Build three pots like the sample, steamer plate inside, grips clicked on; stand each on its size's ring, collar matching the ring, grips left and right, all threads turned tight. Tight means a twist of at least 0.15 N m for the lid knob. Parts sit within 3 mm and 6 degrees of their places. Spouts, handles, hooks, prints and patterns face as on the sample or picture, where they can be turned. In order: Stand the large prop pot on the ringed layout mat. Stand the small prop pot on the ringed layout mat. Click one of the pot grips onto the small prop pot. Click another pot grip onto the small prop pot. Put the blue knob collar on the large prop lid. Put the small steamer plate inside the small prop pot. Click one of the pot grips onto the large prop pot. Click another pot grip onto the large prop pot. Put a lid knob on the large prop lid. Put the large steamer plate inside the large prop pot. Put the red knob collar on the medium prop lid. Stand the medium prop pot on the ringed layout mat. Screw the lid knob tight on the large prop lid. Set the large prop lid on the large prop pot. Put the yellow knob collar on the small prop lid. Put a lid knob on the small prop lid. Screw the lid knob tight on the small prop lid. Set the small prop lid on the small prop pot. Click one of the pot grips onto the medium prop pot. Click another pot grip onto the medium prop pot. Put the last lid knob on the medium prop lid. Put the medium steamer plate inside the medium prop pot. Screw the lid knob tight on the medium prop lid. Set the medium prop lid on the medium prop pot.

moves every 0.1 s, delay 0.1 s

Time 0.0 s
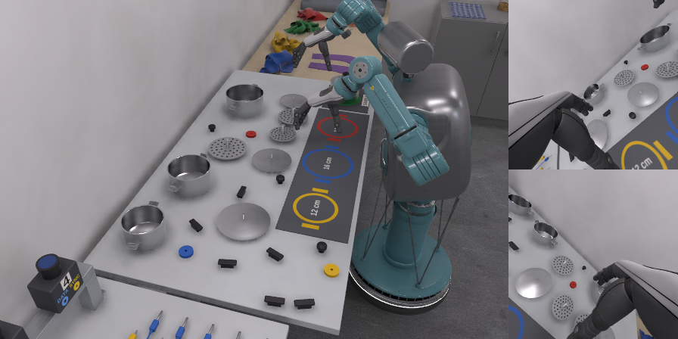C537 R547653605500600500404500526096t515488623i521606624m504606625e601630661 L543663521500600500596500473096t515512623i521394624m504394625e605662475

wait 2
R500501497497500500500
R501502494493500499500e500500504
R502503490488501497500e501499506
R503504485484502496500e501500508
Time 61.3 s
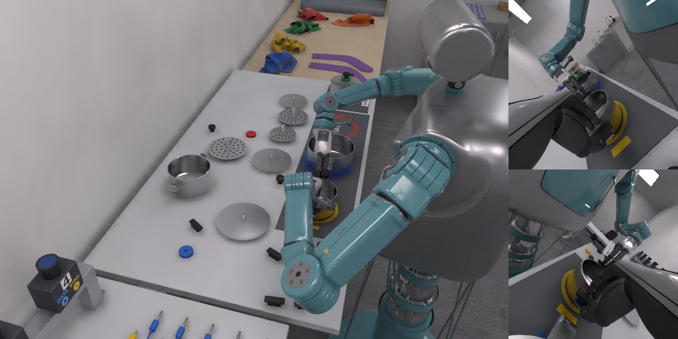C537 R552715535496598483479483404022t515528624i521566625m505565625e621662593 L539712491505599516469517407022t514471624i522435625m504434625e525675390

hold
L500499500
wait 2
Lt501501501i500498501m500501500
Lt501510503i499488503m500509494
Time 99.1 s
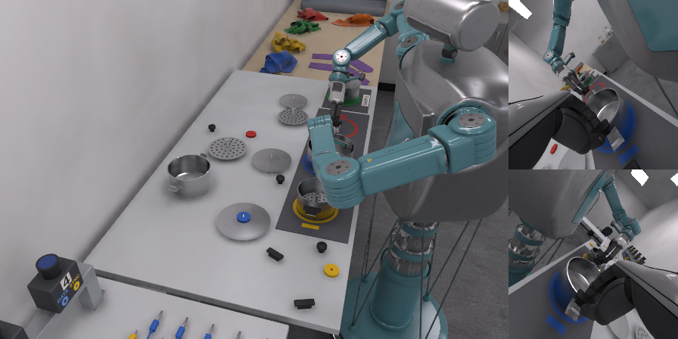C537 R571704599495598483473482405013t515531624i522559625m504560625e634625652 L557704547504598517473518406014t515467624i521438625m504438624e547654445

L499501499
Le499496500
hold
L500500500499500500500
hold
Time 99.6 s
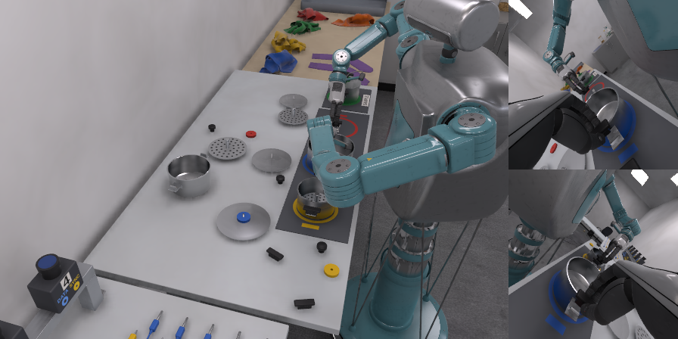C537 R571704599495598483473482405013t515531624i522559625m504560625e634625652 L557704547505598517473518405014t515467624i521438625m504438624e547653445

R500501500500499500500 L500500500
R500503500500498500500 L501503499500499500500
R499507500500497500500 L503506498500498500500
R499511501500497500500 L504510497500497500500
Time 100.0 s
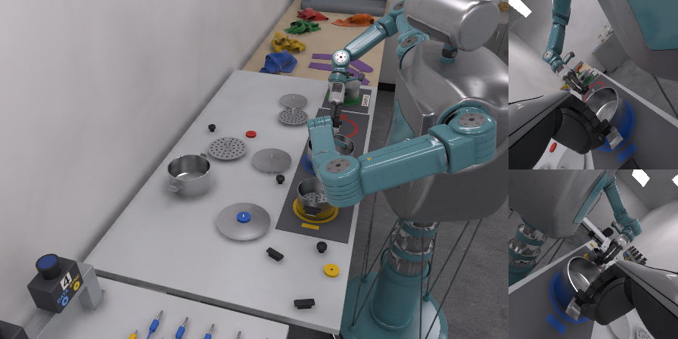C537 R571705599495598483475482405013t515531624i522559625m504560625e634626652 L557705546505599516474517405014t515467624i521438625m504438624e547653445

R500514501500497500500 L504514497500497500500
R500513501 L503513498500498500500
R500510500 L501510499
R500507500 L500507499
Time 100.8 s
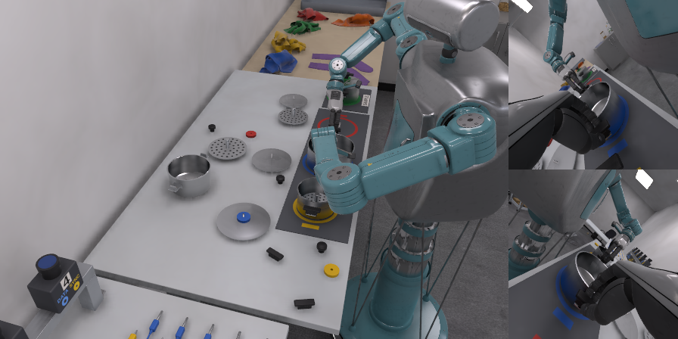C537 R571712599496598483478482404013t516532624i522560625m504560625e629629653 L558712546504599517477517404014t515467624i521438625m504438624e549658444

hold
R500501500t502523492i499485495m500492497 L500502500t502478492i499514495m501507498
R500502500t505537482i498476489m500487494 L500504500t504465483i499523490m501512495
R500504500t506542477i498472486m501485492 L500506500t506460478i499527487m501514494
R500505500i497472486m501484492 L500509499t506460478i498528487m500515493
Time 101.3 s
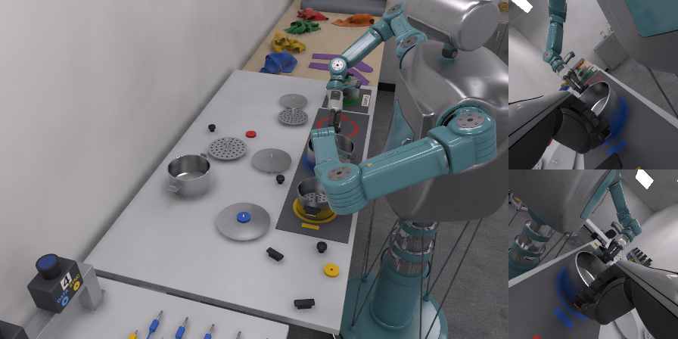C537 R571712599496598483478482404012t516532624i522559625m504560625e629629653 L558713546504599517477517404012t515465624i522439625m504438625e549658444

R500506500 L500511499m500516493
R500507500i498471485 L500513500
R500508501 L500514500t507460478i499528487m501515494
L500515500
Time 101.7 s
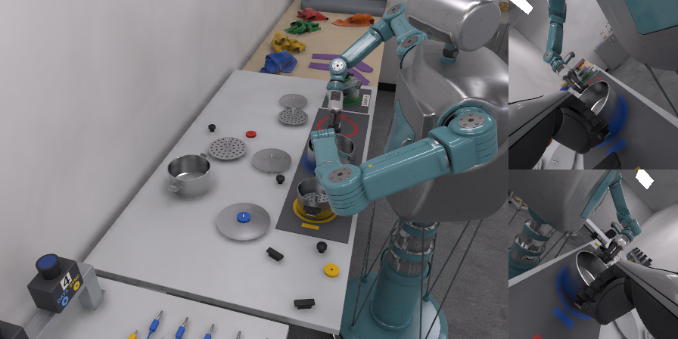C537 R571713599495598483478482404011t516533624i522559625m504560625e629629653 L558714546504598518477518404011t514464623i521438625m503437625e549659444

hold
hold
R499510500 L499512500
R500512500 L500510500
R500514501 L500508500
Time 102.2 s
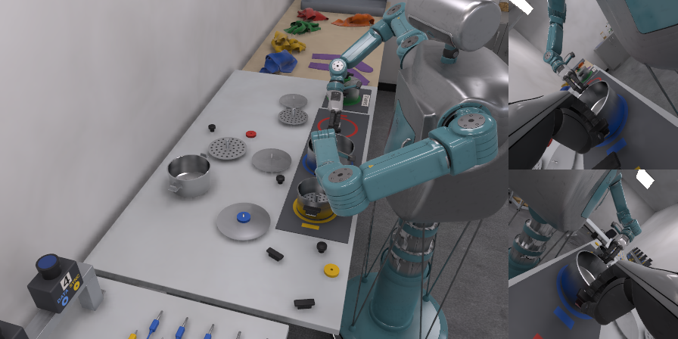C537 R571713599496598483478483404011t516533623i521559625m504560625e629630653 L558714545503598518477518404011t514464623i520438625m503437625e549659444

R500515501 L499507500
R500515501 L499507500
hold
L499507500
hold
R500514500
R500509500 L499506500
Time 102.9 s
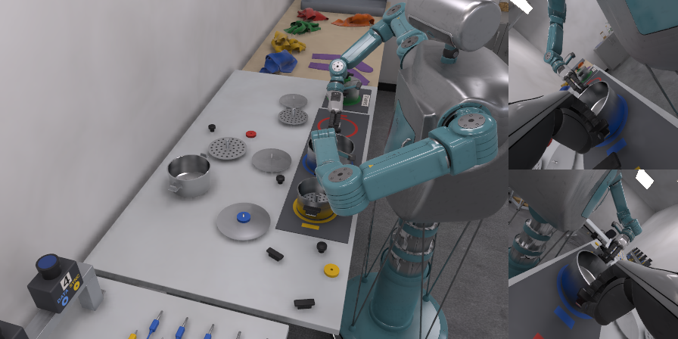C537 R571713599495598483478482404011t516534623i521560625m504560625e628630653 L558713545503598517477518404012t514464623i520438625m503437625e549659444

R500504500 L499504500
R500501500 L499501500
R500498500 L500498500
R500496500 L500496500
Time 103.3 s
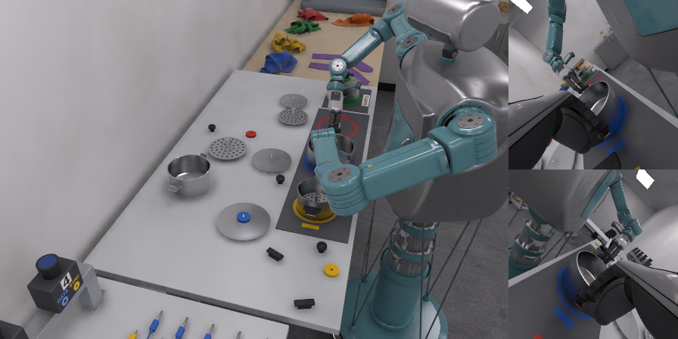C537 R571713599496598483478483404011t516534623i521560625m504560625e629629653 L558713545504599517477517404012t514464623i520438625m503437625e549658444

R499495500 L499495500
R500496500 L500496500
R500498500 L500498500
hold
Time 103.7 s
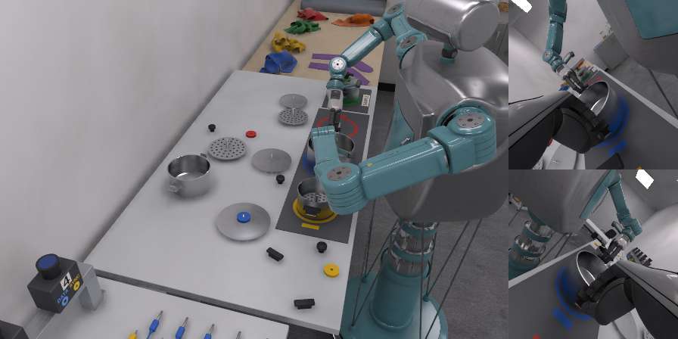C537 R571711599496598483478483404011t516534623i521560625m504560625e630629652 L558712545504599516477517404012t514464623i520438625m503437625e549658444

hold
hold
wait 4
R501501500500501500500 L499500501501501500500
R501501501500502500500 L497500502501502500500
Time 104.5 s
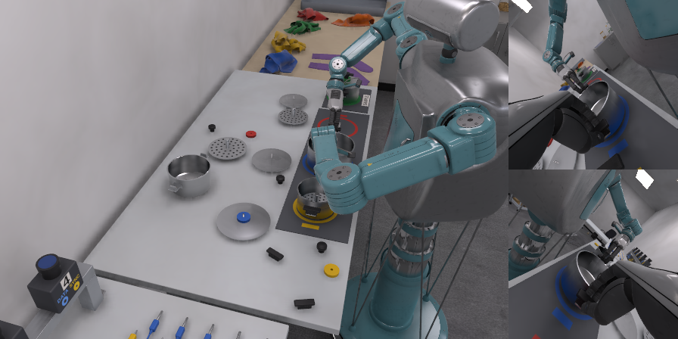C537 R571711599496598483478483404011t516534623i521560625m504560625e630629652 L558712545504599516477517404012t514464623i520438625m503437625e549658444

R502502501500503500500 L495501503500503500500
R501503501500504500500 L495502503500503500500
R501503501 L496503502
R500503500 L498503501500501500500
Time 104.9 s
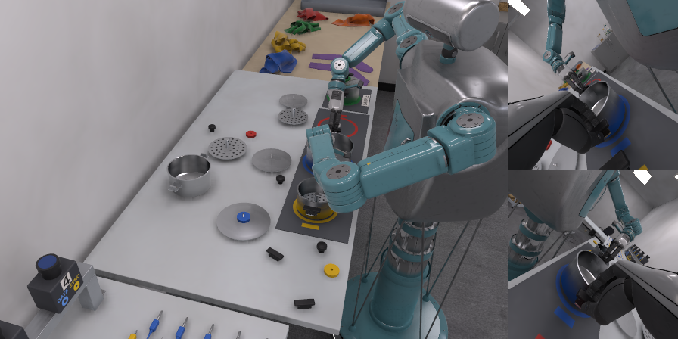C537 R571713600495599484473483405011t516534623i521560625m504560625e630628652 L556712547505599517473517405012t514464623i520438625m503437625e548658446

R500502500
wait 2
Rt502522492i499484494m501492497 Lt503478491i500515494m501508496
Rt500501500i500499500m500499500 Lt500499500i500501500m500501500
Rt500499500i500501500m500501500 Lt500501500i500499500m500499500
Rt500499500i500501500m500501500 Lt500501500i500499500m500499500
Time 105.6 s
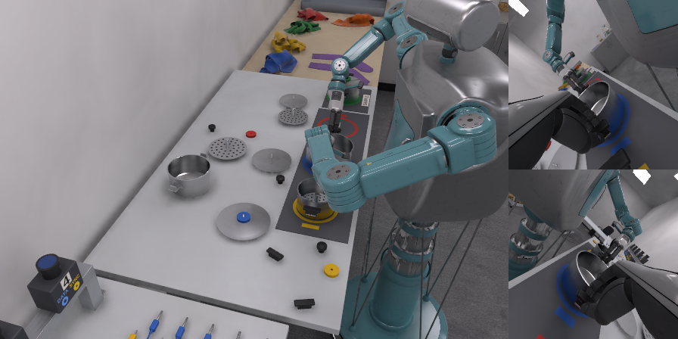C537 R571713600495599484473483405014t515532624i521561626m504561626e630628652 L556713547505599516472517405015t514466624i521437626m503436626e548658446

R500501501t500499499i500502499m500502499 Lt500501500i500498500m500498500
Rt500498499i500502499m500502499 Lt500502500i500498500m500497500
Rt500497500i500503500m500504500 Li499497500
Rm500503500 Li500499500m500499500
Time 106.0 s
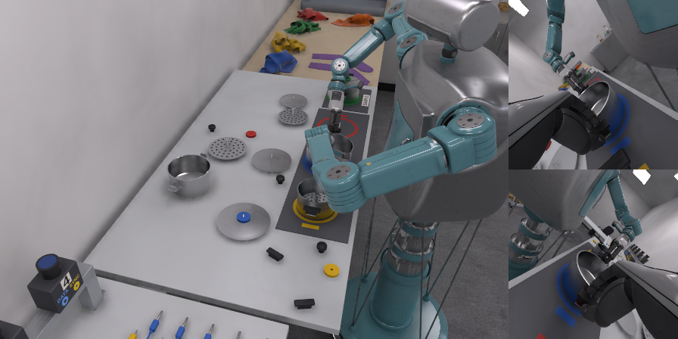C537 R571713600495599484473483405019t515530623i521564625m504564625e630628652 L556713547505599516472517405019t514468624i521434626m503433626e549658446

Rm500501500 Lt501503500i500501500m500502500
R500500500 L500501499m501502500
Rt500500501 Li501501500
hold
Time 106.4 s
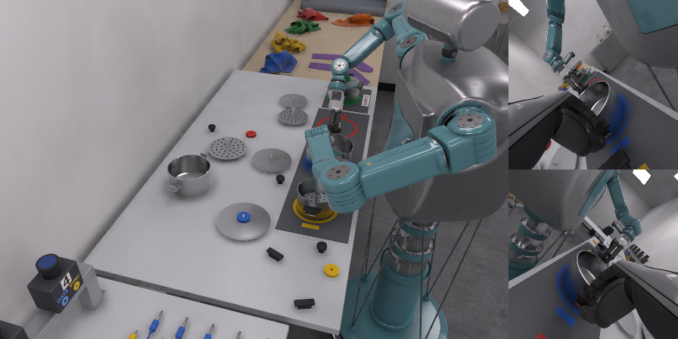C537 R571713600495599484473483405022t515528624i521565626m504566625e630628652 L556713547505599516472517405022t515471624i520435626m504434626e549658446

hold
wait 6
R500495500 L500496500
R500489500 L499491499
R495485499500502500500 L499485496500498500500e497488494
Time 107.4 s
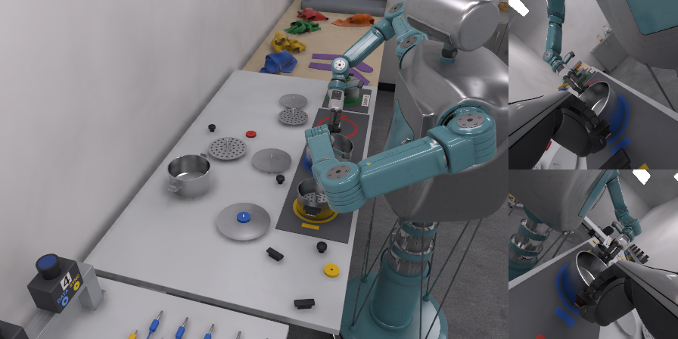C537 R571712600495599484473483405022t515528624i521565626m504566625e631628652 L556712547505599516472517405022t515471624i521435626m504434626e548658446

R488484499500504500500 L499483490500496500500e497485489
R476488498501506500500 L497485480499494500500
R464494498502509499500 L495487470498491500500
R453498498502512499500 L493489461497488500500
